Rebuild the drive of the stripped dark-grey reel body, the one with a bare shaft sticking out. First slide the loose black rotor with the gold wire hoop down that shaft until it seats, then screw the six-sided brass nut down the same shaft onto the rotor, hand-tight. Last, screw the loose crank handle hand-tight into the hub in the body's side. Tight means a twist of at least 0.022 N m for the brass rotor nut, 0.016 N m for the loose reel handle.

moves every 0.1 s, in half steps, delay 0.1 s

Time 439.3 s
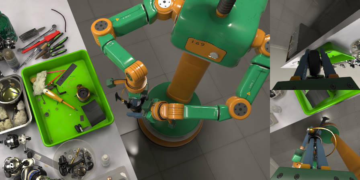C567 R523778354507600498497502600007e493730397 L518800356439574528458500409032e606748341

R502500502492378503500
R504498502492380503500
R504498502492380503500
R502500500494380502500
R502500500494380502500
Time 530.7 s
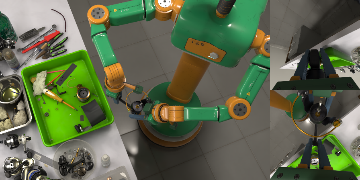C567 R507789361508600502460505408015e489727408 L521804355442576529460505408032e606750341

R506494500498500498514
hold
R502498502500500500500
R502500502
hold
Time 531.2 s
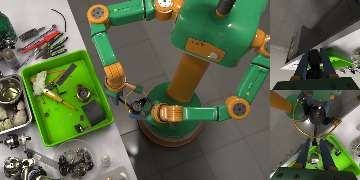C567 R507788360508600502460505408029e489727408 L520804355443577529460505409032e605749341

hold
hold
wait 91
R463492514498514502500
R422484529496528504496
R402482536496536506500
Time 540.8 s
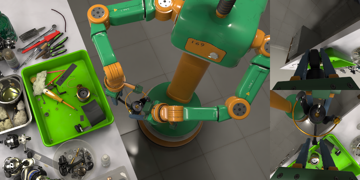C567 R505787361508600501457505410029e489727410 L521804355443576529460505409032e606749341

R400488537497538508491 L502496502504498500500
R402494534499538508500 L504486498522488503500
R402500534499536508500 L506474496540478505500
R402506532499536510500 L506468494551474507500
R402512534499538510500 L503468492553474507500
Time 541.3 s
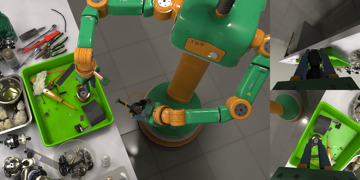C567 R478785370504600496430500429016e488725421 L521802355439571536467519407032e608751341

R402518536499538510500 L501468492552472505500
R402524536501536512500 L501468492552472505500
R404528534501536512500 L501466492553472507500
R414528530501532510500 L503466490553472507500
R445518522501520508500 L505468490553474507500
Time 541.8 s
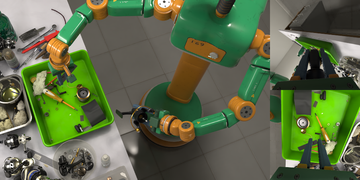C567 R450791379495600496409494459016e488727417 L521793352424544547490564424032e614757343

R481506509500508506500 L505468490553474507500
L505466488553472507500
L503466488553472507500
L503468488553474507500
L503468486552474505500
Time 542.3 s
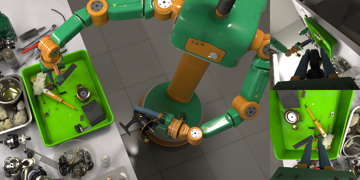C567 R445793380493600497407492464016e488728415 L521785348412520543500591458032e618761346

L503468484552472505500
L505470484549474507500
L505480492530484506500
L504492498
hold
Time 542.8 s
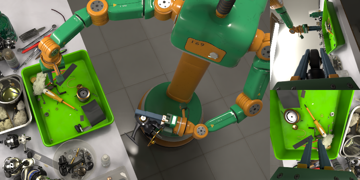C567 R445793380492600497407492464016e488728415 L522778344404501526501600499032e624766352

hold
hold
hold
hold
R506498504
hold
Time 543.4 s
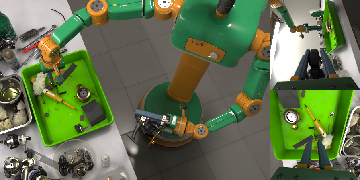C567 R445793380492600497407492464016e488728415 L521778344404500526500600500032e624766352

hold
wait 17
R504500502 L504500502
R504510502e500506496 L504510502e498508498
R504526502e500522496 L502526502e498524498
R502540502e500540496 L502540500e496538498
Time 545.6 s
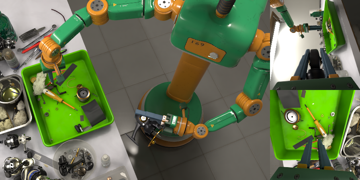C567 R445794380492600497407492464016e488728416 L522779344404500526500600500032e624767352

R502546502e500546494 L502546500e496544500
R504542500e500546496 L502544502e498544500
R504530500e500538498 L502532502e500538496
R504514502e500520496 L504514502
Re500504494
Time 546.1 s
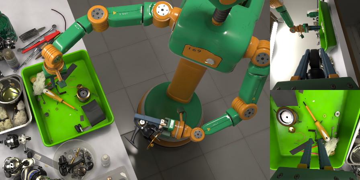C567 R445805380492600497407492464016e488738416 L521790344404500526500600500032e624778352

hold
hold
hold
R504500502
hold
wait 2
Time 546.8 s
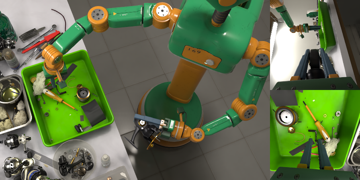C567 R445806380492600497407492464016e488739416 L522790344404500526500600500032e624779351

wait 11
R498520500500500502495
R496540498498502504494
R496542498498502504500
R498530500500500504500
R500516500 L502498502
